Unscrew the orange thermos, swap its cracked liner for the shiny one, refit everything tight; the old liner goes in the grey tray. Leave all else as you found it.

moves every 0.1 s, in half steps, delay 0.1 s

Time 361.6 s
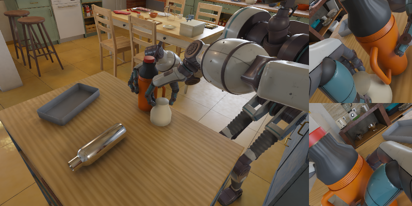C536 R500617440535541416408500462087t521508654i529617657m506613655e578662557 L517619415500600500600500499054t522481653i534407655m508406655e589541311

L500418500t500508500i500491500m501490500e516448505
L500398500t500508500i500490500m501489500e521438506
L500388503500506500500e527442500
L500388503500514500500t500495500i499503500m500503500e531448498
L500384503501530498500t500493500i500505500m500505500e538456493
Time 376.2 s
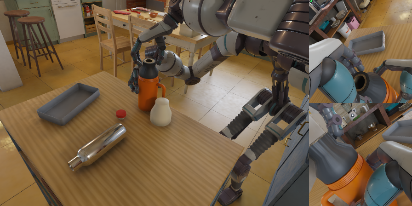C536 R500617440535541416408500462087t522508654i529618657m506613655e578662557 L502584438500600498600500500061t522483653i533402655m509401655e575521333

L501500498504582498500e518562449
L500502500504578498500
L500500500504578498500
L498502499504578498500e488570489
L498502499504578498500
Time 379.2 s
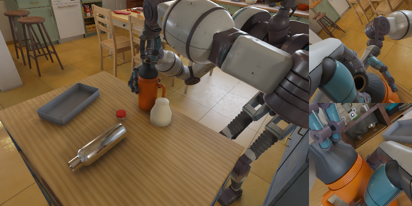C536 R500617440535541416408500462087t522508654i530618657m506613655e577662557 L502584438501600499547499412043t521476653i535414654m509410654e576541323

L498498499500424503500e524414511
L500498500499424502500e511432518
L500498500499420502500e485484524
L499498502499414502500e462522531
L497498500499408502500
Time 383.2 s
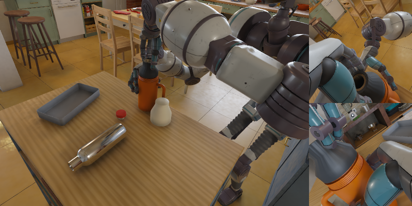C536 R500617440535541416408500462087t522508654i529618657m506613655e578662557 L502584438499600500518500402062t521483653i534401655m509401655e570554327

L502500501500600497500
L502504501500606497500t500497500i500503500m500503500e438510589
L499500502498608496500t500495500i500505500m500505500
L499498502498592496500t500495500i500505500m500506500e449490592
Re502496501 L499498504497552498500t500496500i500505500m500506500
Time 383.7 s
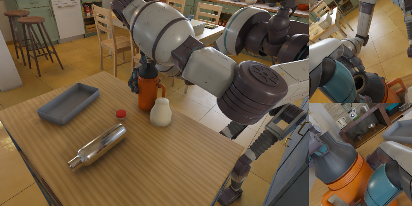C536 R500617440535541416408500462087t522508654i529618657m506613655e578663557 L502584437499600501439500421057t522481653i534403655m509403655e558558344

Lt500496500i500505500m500506500
Rt501536496i500489502 Lt500501500i500505500m500506500
L504504498498500499500i500505500m500501500
L500502500500484500500i500505500
L497502500500442500500i500505500
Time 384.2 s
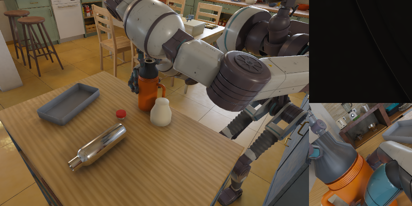C536 R500617440535541416408500462087t522508654i529618657m506613655e578662557 L502584437500600500422500437049t521480653i534411655m509410655e554556351

L498500499500406500500t500496500i499502500m500503499e546500415
L501498496500392500500t501482497i499507498m499510497e562484401
L500498497502392501500t502469493i498513496m499517495
L498496499502398504500t503464490i498517495m499519493e566458419
L498496499502404504500t503465491
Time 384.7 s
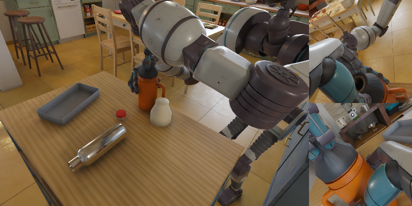C536 R500616439535541416408500462087t522508654i529618657m506613655e577662557 L502584438501600498488498401045t522477653i534414654m509410655e566553332

L498496499502412504500t503464490i498518495m499521493e557430450
L498496499502420504500
L498496499502424504500
L498496499502424504500e531418498
L498496499500422503500
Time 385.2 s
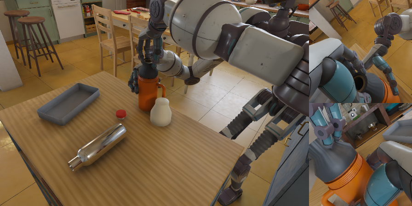C536 R500616439535541416408500462087t523508654i529618657m506613655e577662557 L502584438501600500567499426043t522476653i535415654m508410655e579532323

L500496500500422503500e503446522
Rt499536496i501489502 L499496502499418502500e475502526
L497496500499414502500e458518539
L497496500498408503500
L499496502498400503500
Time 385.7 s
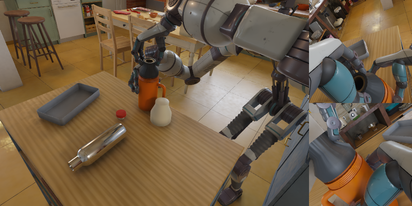C536 R500616440535541416408500462087t522508654i530618657m506613655e577662557 L502584438501600501600499491043t522476653i535415654m508410655e574527331

L500496503496394502500e454444601
L499494502496390502500
L499494502494390501500e461444616
L500494500496390499500e473432622
L500494500496390499500e486424625
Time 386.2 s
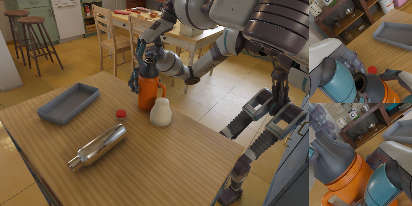C536 R500616440535541416408500462087t521508654i531618657m506613655e577662557 L501584438500600502570498571043t522476653i535415654m508410655e565517352

Rt502537495i499490501 L501494498496388499500t501465490
L501494498496388499500t500482497i498509498m500511497
L500494497496390499500t501500500i500499500m500501500e472514567
L500494497496414499500t501500500m500499500e486500552
L502494501498458499500t501500500i500499500
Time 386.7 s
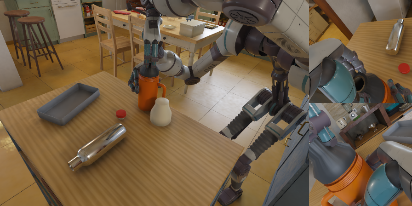C536 R500616440535541416408500462088t521507654i530618657m506612655e578662557 L501584437500600501476499597045t521477653i534414654m509410655e559511375

L503496502498488499500t500500499
Li500499500m500499500
L500500500500524500500t500504500i500495500m500495500
Rt504538496m500486499 L498500499500568500500t500506500i499488500m500491499e505508464
L500498500500598500500i499489500m500494499
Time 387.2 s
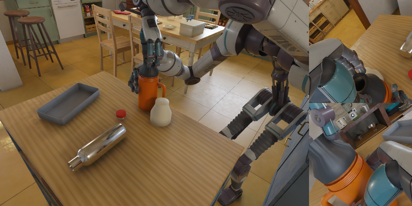C536 R500617440535541416408500462088t521507654i530618657m506612655e578662557 L501583438500600500464500593050t522480653i535411655m509407655e558511377

L502500501500608500500t499502500i499494500e531478438
L502498501500612500500t500499501
L502498501500612500500
L501500498502610501500t500499500
L500502497503610502500
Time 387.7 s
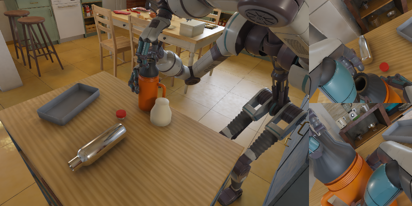C536 R500617440535540416408500462088t522507654i530618657m506612655e578662557 L501583438501600499556500583062t522483653i534401655m509401654e565509360

L501500498504610501500
L501500498503608500500e545552391
L501500498503602500500
L503500500504594501500
L502502497504586501500e526568432
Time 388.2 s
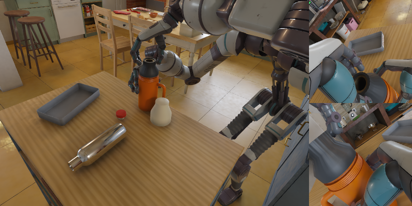C536 R500617440535541416408500462088t522507654i530618657m506612655e578662557 L502583438501600498600499499062t522483653i534401655m509401654e575521333

L500502497504582501500
L498500499504580498500
L498502499504580498500e497568478
L498502499504580498500
L501500498504578498500
